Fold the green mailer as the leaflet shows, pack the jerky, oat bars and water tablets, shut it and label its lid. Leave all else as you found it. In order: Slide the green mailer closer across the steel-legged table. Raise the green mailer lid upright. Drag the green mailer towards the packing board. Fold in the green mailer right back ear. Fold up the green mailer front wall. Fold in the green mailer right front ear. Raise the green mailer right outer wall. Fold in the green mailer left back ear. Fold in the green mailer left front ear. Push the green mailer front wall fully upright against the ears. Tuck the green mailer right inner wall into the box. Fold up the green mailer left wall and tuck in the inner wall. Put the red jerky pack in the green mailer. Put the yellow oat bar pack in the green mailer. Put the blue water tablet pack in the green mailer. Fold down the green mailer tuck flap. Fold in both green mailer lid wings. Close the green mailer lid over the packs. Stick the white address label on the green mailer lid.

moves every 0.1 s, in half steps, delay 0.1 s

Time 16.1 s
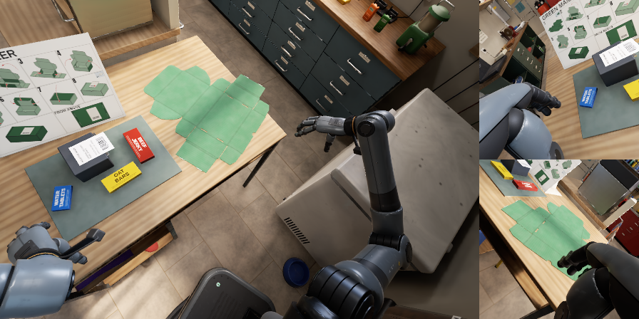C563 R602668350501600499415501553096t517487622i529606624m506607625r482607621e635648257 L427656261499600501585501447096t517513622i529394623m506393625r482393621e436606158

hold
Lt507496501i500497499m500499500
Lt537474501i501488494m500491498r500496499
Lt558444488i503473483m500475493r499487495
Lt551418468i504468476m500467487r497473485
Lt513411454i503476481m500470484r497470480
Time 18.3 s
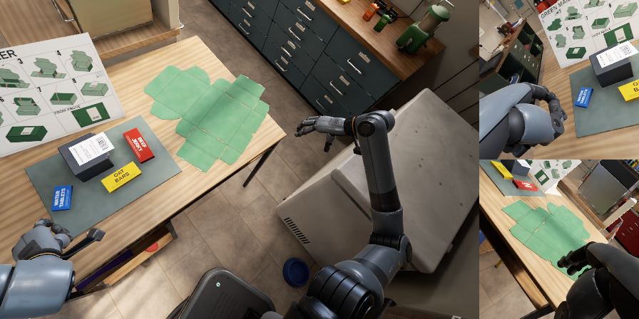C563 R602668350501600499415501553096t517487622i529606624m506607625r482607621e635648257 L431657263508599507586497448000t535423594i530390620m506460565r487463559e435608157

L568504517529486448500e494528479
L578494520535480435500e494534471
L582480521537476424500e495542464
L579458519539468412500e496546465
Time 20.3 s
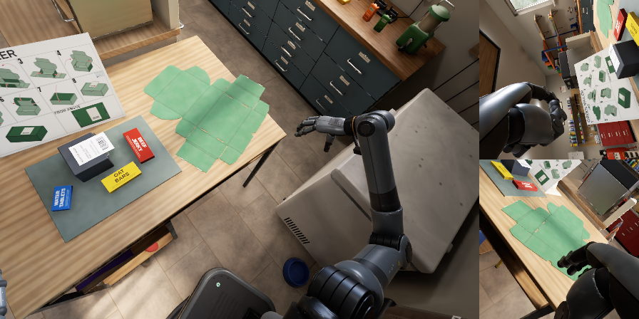C563 R602668350501600499415501553096t517487622i529606624m506607625r482607621e635648257 L401646230423547543475540412000t535423594i530390620m506460565r487463559e453646102

L512610423502454406500e532506464
L524596430499456419500
L531582440497462431500
L532566448497468442500
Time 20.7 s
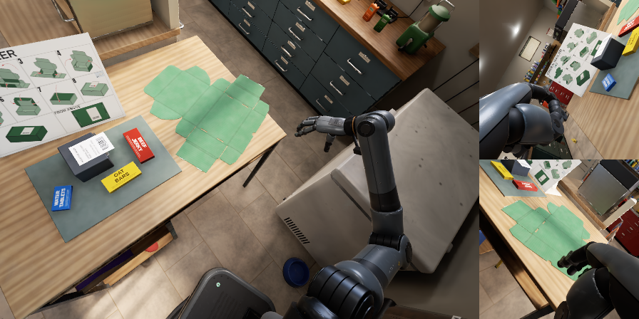C563 R602668350501600499415501553096t517487622i529606624m506607625r482607621e635648257 L405671213460588524534539414000t535423594i530390620m506460565r487463559e460647095

L528552458497474455500
L523536470496480468500
L516522482496488480500
L508510491497494492500
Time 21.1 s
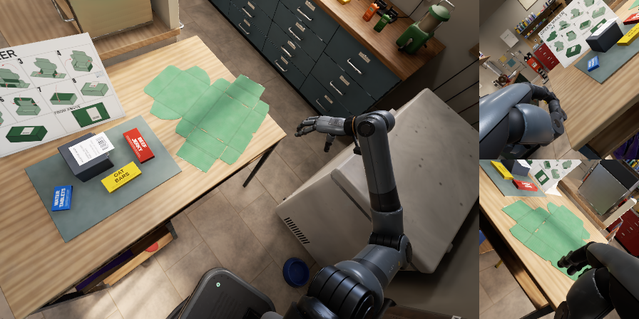C563 R602668350501600499415501553096t517487622i529606624m506607625r482607621e635648257 L412682205485597518558523422000t535423594i530390620m506460565r487463559e463646092

hold
hold
R487500494500498500500t500502501i500498501m500497500r500497500
R471500488500496500500t500508502i499492501m500492500r501492500 L500500500
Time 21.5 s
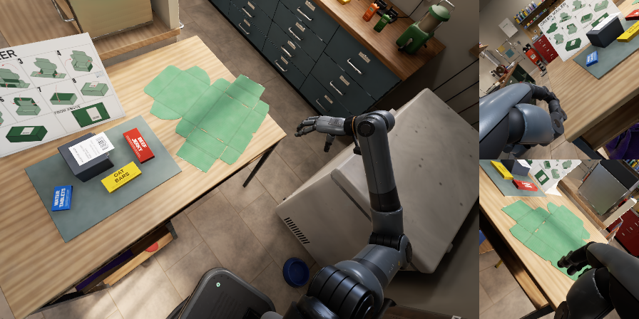C563 R602668350501600499415501553096t517487622i529606624m506607625r482607621e635648257 L413683204487598516560521423000t535423594i530390620m506460565r487463559e463646092

R447502478500494497500t500511501i499489501m500488500r501488500
R425502467500490497500t500511501i499488500m500488500r501489500
R405504457498486496500t500512500i499489500m500488500r501488500
R388506452498484496500t500505500i500499500m500498500r501494500
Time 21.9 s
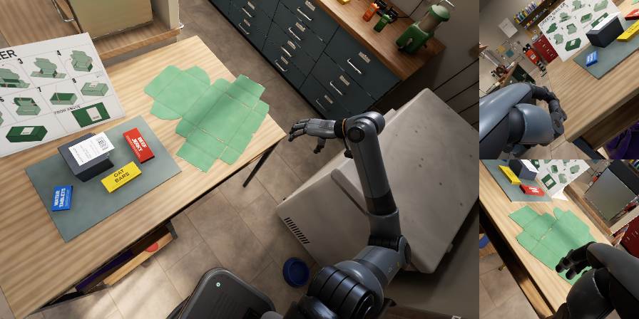C563 R589668344503600499412503548077t517499624i528593625m506594625r483594621e634650256 L413683204487598516560521423000t535423594i530390620m506460565r487463559e463646092

R376506448498484496500t500511501i500494501m500497500r501494500
R373504445498484496500t500502500i500498500m500498500r500499500e493492523
R370504445497482497500t500503500i500496500m500495500r500497500e491488535
R370506445498482499500i500498499m500495500e483488547
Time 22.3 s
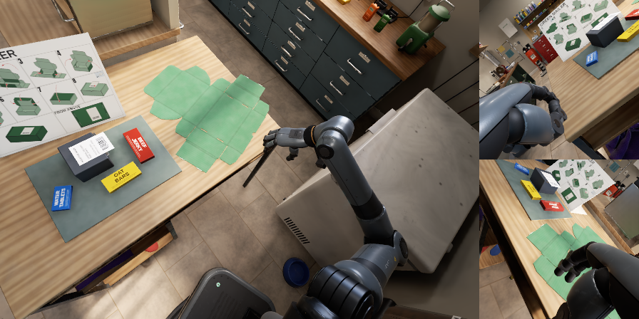C563 R562670333507600499407507536064t517508624i527587625m506589625r484587621e632648261 L413682204487598516560521423000t535423594i530390620m506460565r487463559e463646092

R373506445500482497500t500510500i500495500e477484557
R373504445498482496500t501525497i499487499m500493499
R372504446497484497500t500501500i500498500m500498500
R370506445498484499500t500492500i500504500m500501500
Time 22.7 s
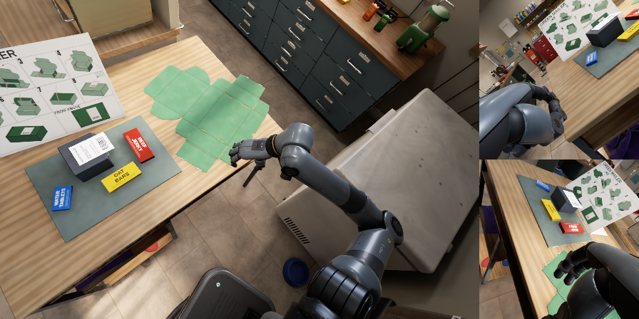C563 R533671320511599499403511523042t517522623i526578625m506583624r484586621e625643277 L413683204487598516560521423000t535423594i530390620m506460565r487463559e463646092

R370506445500482497500
R373504448498482499500
R394502458498486499500i500501500
R415502466498490499500e434426554
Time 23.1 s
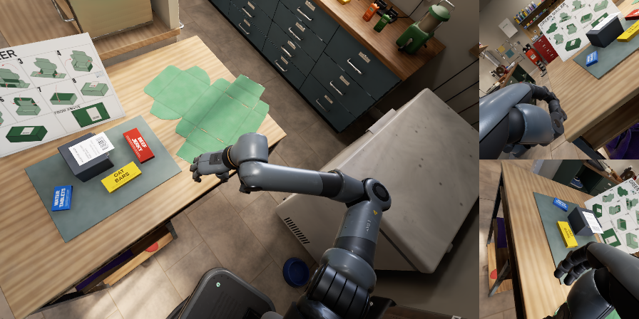C563 R506672308514599499402514511059t517510624i527585625m506585624r484586621e610630295 L413683204487598516560521423000t535423594i530390620m506460565r487463559e463646092

R426502470500490500500t500499500
R430500474500492500500
R436500476499492502500
R453502483499494502500
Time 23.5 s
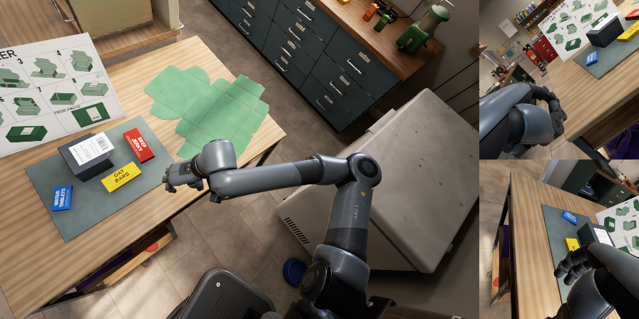C563 R491673302516599500401516504060t517509624i527585625m506585624r484586621e595625303 L413683204487598516560521423000t535423594i530390620m506460565r487463559e463646092

R475502492
R491498498
hold
hold
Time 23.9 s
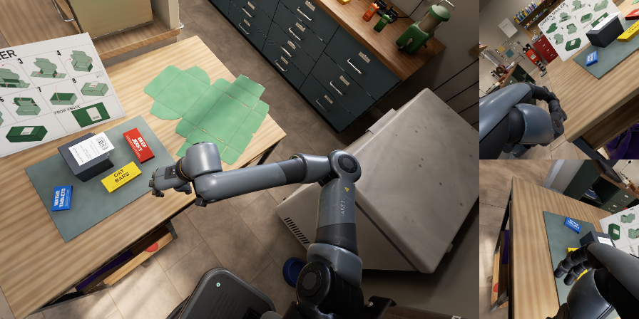C563 R485673300516599500401516502060t517509624i527585625m506585624r484586621e592628304 L413683204487598516560521423000t535423594i530390620m506460565r487463559e463646092

hold
B500500499
B500500493
B500500481
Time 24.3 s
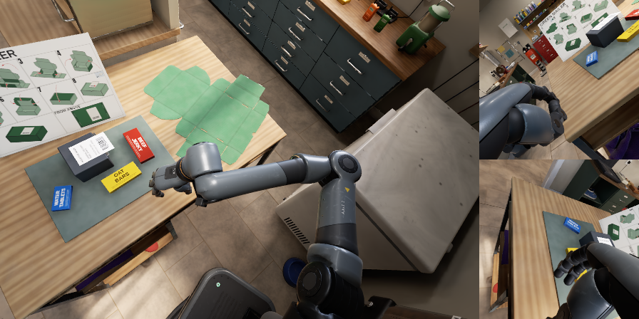C563 R486673300515599500401515502060t517509624i527585625m506585624r484586621e592628304 L413683205487598516560521423000t535423594i530390620m506460565r487463559e462646092

L502500501 B500500466
R503500503 L502500504 B500500452
B500500442
R504500501 B501500435
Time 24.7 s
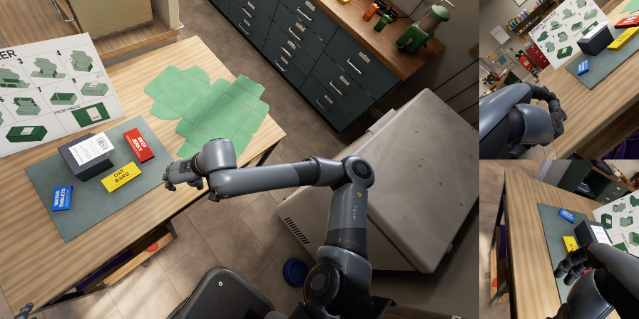C563 R500673307515599498402516513060t517509624i527585625m506585624r484586621e609627298 L416683220489598518551521417000t535423594i530390620m506460565r487463559e451647105

L502498501 B501500430
B500500426
B500500425
L503500500500502500500 B501500429
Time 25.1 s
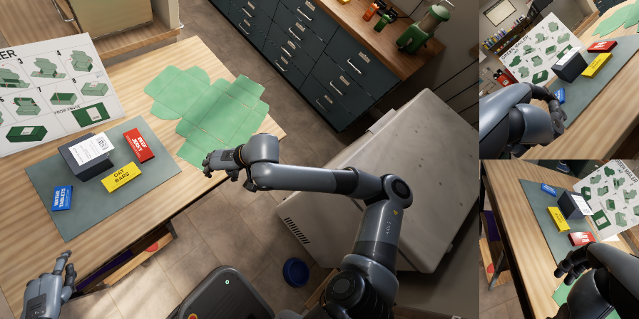C563 R529673316515599495407516534060t517509624i527585625m506585624r484586621e634627283 L428683249493598520532521408000t535423594i530390620m506460565r487463559e438647130

B501500434
B500500443
B500500452
L497498497 B500500464
